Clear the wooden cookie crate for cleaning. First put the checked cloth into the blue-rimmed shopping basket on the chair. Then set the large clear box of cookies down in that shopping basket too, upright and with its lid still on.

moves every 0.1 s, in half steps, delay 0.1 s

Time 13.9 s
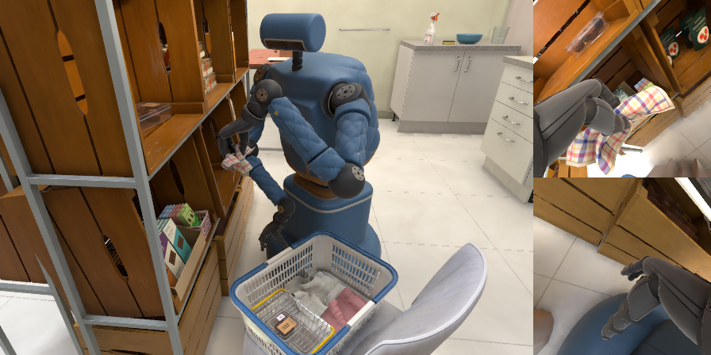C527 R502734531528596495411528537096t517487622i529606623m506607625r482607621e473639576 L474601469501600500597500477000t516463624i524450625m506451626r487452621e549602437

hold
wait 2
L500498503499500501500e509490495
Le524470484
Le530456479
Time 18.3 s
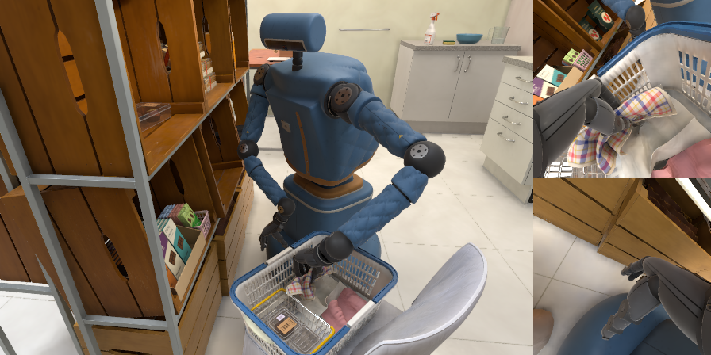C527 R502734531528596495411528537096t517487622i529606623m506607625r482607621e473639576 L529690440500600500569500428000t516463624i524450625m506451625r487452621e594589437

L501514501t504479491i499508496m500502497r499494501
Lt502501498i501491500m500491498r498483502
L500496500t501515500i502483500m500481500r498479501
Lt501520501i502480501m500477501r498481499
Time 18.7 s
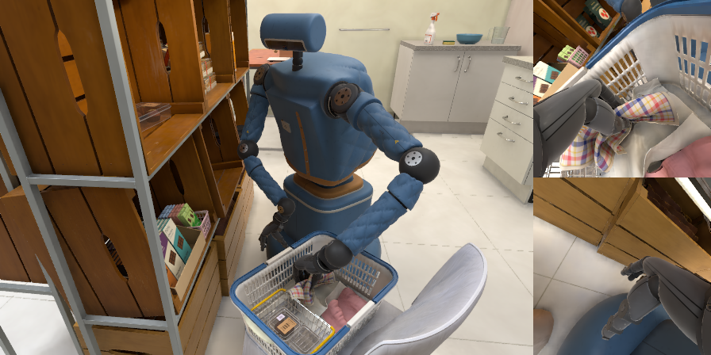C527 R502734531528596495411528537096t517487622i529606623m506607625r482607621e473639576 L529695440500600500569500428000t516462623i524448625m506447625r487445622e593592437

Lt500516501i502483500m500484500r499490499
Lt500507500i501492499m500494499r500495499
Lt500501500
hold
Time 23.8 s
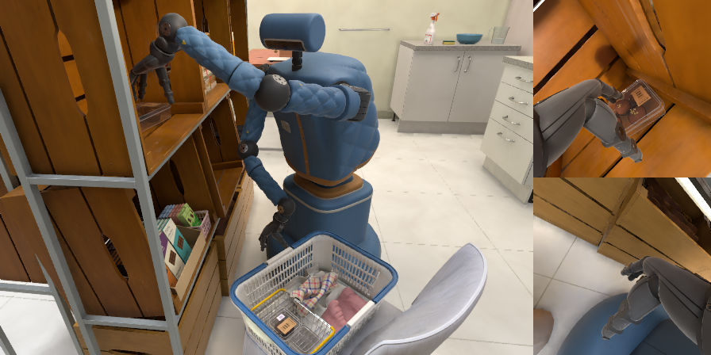C527 R502735531528596495411528537096t517487622i529606623m506607625r482607621e474639576 L412562490495600502595505469096t516513622i529398625m506393625r482393621e501552462

hold
Lt500501500i501494498
Lt500507498i501488495m500495498r500498499
Lt500514493i502481490m500489494r499492495
Lt500520487i502479485m500481486r499488492
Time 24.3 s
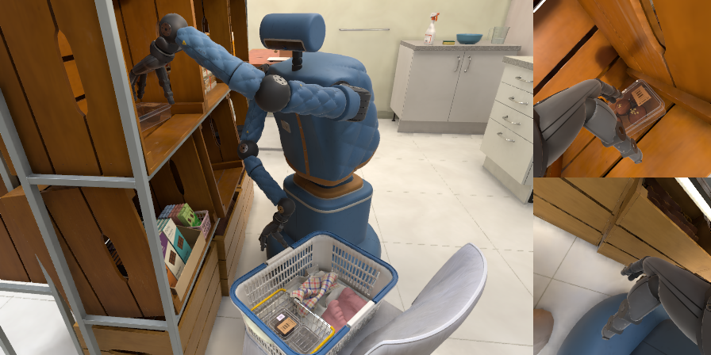C527 R502734531528596495411528537096t517487622i529606623m506607625r482607621e473639576 L412562490495600502595505469096t516515621i529393623m506392624r482392621e502552462

Lt501517488i502483487m500481485r498481486
Li501490491m500488490
Lt500504496i501495495m500494495r499490492
Li500498497
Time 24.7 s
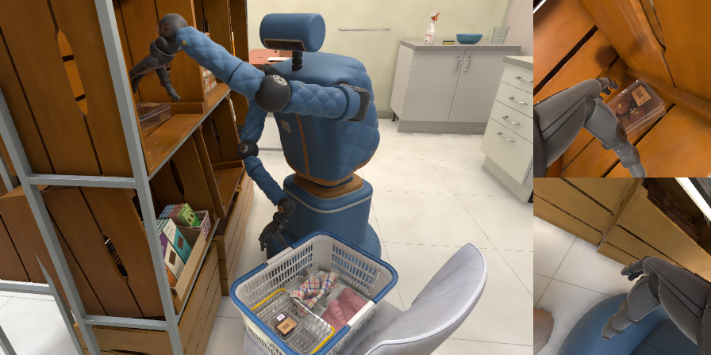C527 R502735531528596495411528537096t517487622i529606623m506607625r482607621e473639576 L412562490495600502595505469096t517535608i532372609m506371609r480374608e502552462

Lr500498498
L496500504
L484508509
L468518515
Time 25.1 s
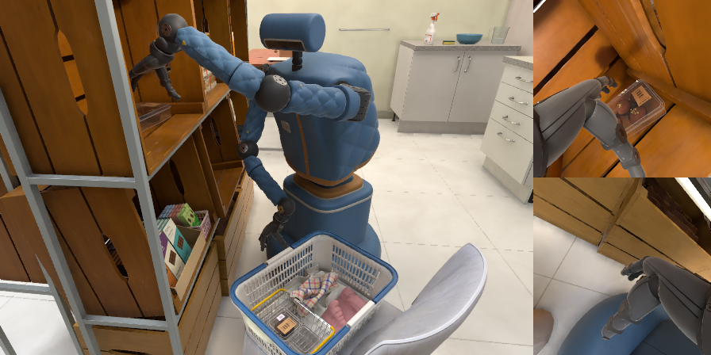C527 R502735531528596495411528537096t517487622i529606623m506607625r482607621e473639576 L412562490495600502595506469096t517537606i532370606m506369607r480369604e501552462

L452526519
L455532519497498497500
L472534514496498493500
L490530507496500490500e482496534
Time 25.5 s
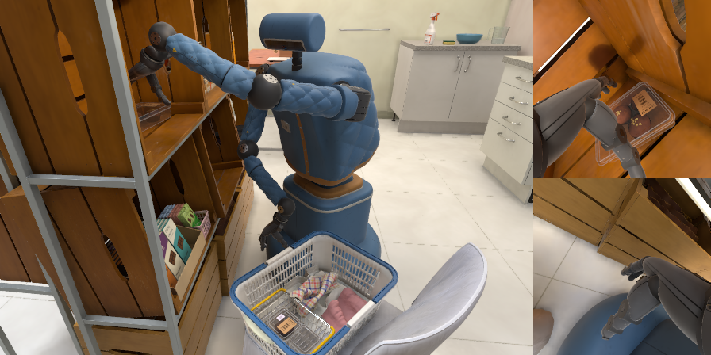C527 R502735531528596495411528537096t517487622i529606623m506607625r482607621e473639576 L403568493496600502595504470096t517537606i532370606m506369607r479369604e495553471

L499524501496500490500e490494525
L503514500497500494500e494498514
hold
hold
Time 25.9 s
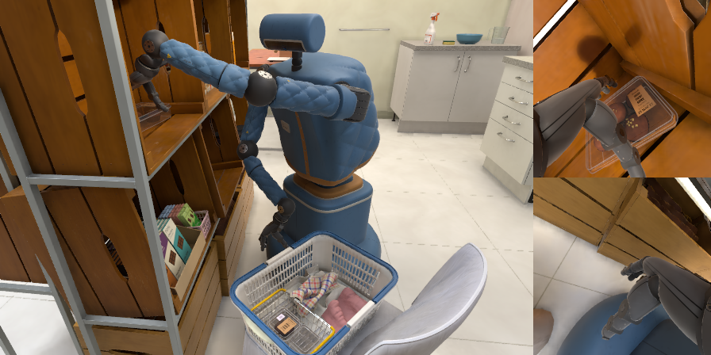C527 R502735531528596495411528537096t517487622i529606623m506607625r482607621e473639575 L401574493503600499595497470096t517537606i532370606m506369607r479369604e493552476

L504498502
Lt500495503i499505504m500505504r501505504
hold
Lt500495504i500504504m500505504r501505504
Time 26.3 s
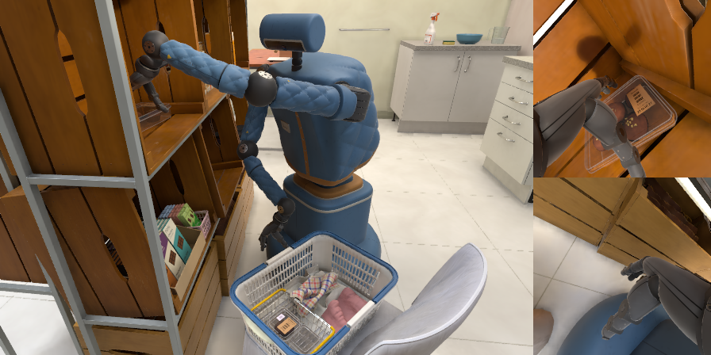C527 R502735531528596495411528537096t517487622i529606623m506607625r482607621e473639576 L401574493503600499595497469096t517534608i531373608m506372609r480372606e493552475

Lt500496505i500503503m500504504r500504504
Lt500496505i500504503m500504504r500504504
Lt500496504i499505504m500504504r500504504
Lt500496503m500505504r501505504
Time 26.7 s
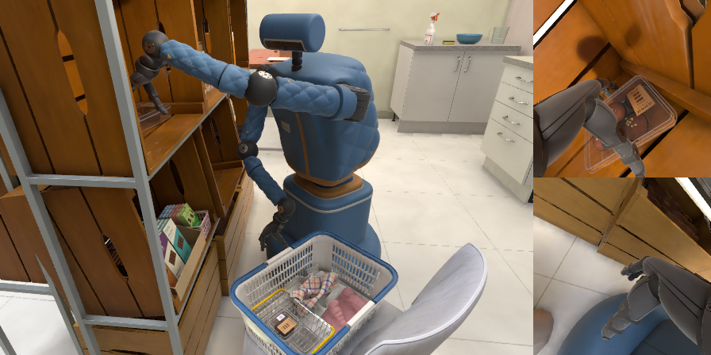C527 R502735531528596495411528537096t517487622i529606623m506607625r482607621e473639576 L401574493503600499595497469096t517529614i531378612m506377615r480377611e493552475

Li500499500m500506504r501506504
Lm500506504r501506504
Lt500498500m500506504r500501500
Lm500506503
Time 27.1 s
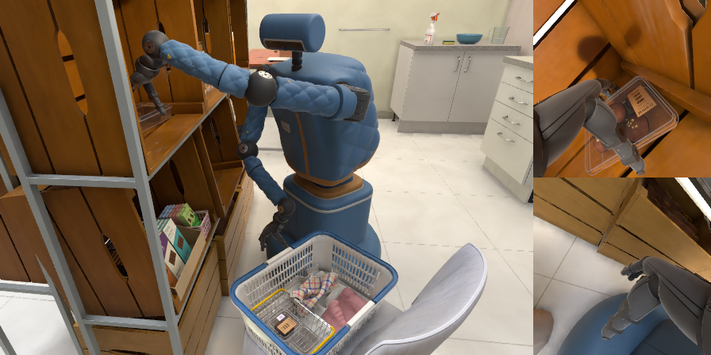C527 R502735531528596495411528537096t517487622i529606623m506607625r482607621e473639576 L401574493503600499595497469096t517525617i531378613m506383620r481383616e493552475

Lt500497500m500501500r500499499
Lt500495502
Lt500495503
Lt500498501i500502501
Lt500495502i500505503m500503501
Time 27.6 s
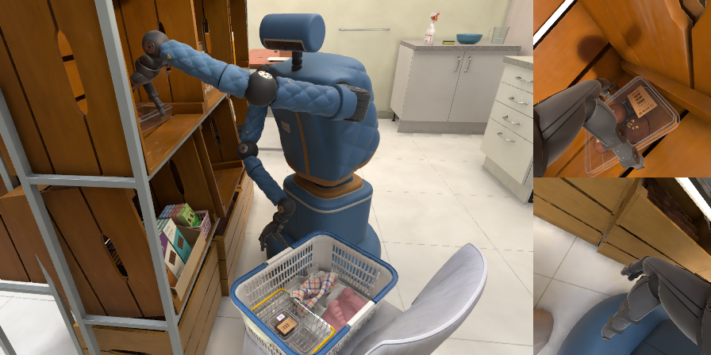C527 R502734531528596495411528537096t517487622i529606623m506607625r482607621e473639576 L401574493503600499595497469096t517521618i531377613m506385620r481382614e493552475

Lt500489503i500508504m500505502r500501501
Lt499485504i500508504m500506502r500502501
hold
Li500507503m500508502r500502501
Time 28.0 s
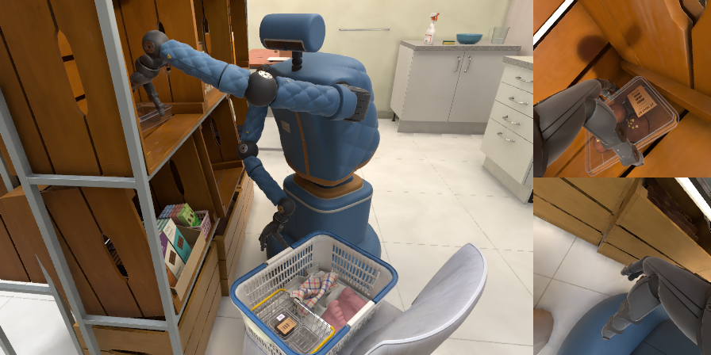C527 R502735531528596495411528537096t517487622i529606623m506607625r482607621e473639576 L401574493503600499595497470096t517517619i530382616m506385621r481383615e493552475

Lt500488504i500507503
Lr500502501
Lt501488504r500502501
hold
hold
L504500502
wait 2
L510488493
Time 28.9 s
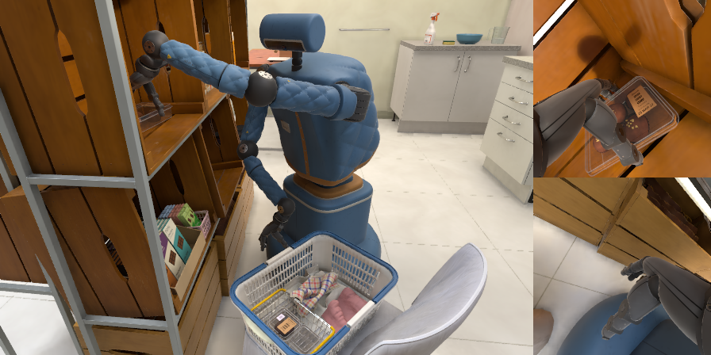C527 R502735531528596495411528537096t517487622i529606623m506607625r482607621e473639576 L401574493503600499595497469096t517517619i530383616m506386621r481384616e493552475

L518478487
L528468483i500505502m500507501r500502501
L535464482
L535470485
